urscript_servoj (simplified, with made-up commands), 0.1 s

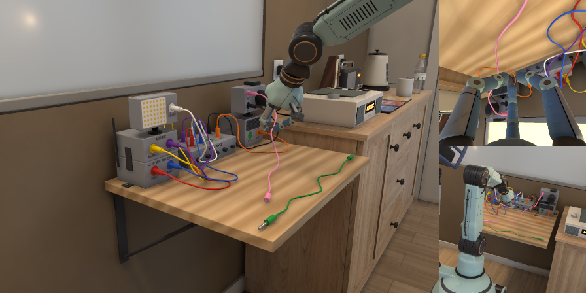R joints 0 -11 118 -31 32 0, 480 -70 135, 48 -27 -83, 83 44 34, 18, tips 0 -17 147, 15 8 147, -15 8 147. Torso joints 21. Base. Camera 17 776 348, 58 -77 -28, -80 -60 0
servoj([0.0021, -0.1866, 2.0680, -0.5433, 0.5568, -0.0027])
rq_move(223)
set_thumb([0.000, -0.017, 0.147])
set_index([0.015, 0.008, 0.147])
set_middle([-0.015, 0.008, 0.147])
set_torso([0.021])
set_base([0.000, 0.000, 0.0000])

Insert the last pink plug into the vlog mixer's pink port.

servoj([0.0056, -0.1443, 1.9859, -0.3034, 0.7098, 0.0905])
set_middle([-0.015, 0.008, 0.146])
set_base([0.000, 0.000, 0.0002])
